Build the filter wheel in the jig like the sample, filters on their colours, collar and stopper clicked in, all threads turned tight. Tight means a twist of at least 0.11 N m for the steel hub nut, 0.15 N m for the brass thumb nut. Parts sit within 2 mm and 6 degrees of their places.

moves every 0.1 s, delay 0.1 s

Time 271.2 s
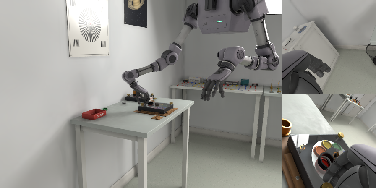C512 R502599658500600499599500511025t515526625i522567625m505567626r489540566l473538559e549520661 L587561521500600500590500544096t515512623i526395624m505393625r484394622l460398603e676523575

hold
hold
Rt500504500i500496500m500496500
Rt500506500i500495500m500494500
Ri500495500m500494500
Rt500500499i499495500m500499500
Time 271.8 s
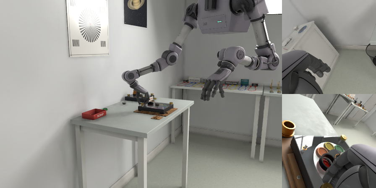C512 R502599658500600501599500513020t515529625i522564625m505564626r489540566l473538559e550520659 L587561522500600500590500544096t515512623i526395624m505393625r484394622l460398603e676523575

Rt500503499i500499500m500497499
Rt500508498i500497499m500495498r500500499l500500499
Rt501512497i500496498m500494497r500500497l500500497
Rt501513497i500495498m500493497
R500500500499513500500r500500497l500500498
R501500500499536500500r500500497l500500498
R501501500500553500500l500500498
